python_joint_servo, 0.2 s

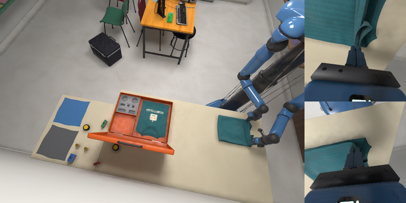R joints -54 -5 96 4 -85 28, 269 70 84, 0 12 -99, -43 90 11, 4. L joints -5 5 85 4 -87 30, 471 168 82, 3 -7 -100, -43 90 -7, 6. Torso joints 839. Base. Camera 1211 -474 1377, -38 -21 -90, -58 81 5
right.servo_j([-0.939, -0.096, 1.681, 0.072, -1.490, 0.495])
right.gripper.move(0.004)
left.servo_j([-0.086, 0.088, 1.475, 0.064, -1.527, 0.528])
left.gripper.move(0.006)
torso.move(0.839)
base.move(0.000, 0.000, 0.000)

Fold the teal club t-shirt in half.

right.servo_j([-0.943, -0.077, 1.614, 0.093, -1.450, 0.494])
right.gripper.move(0.000)
left.servo_j([-0.070, 0.081, 1.438, 0.064, -1.482, 0.509])
left.gripper.move(0.007)
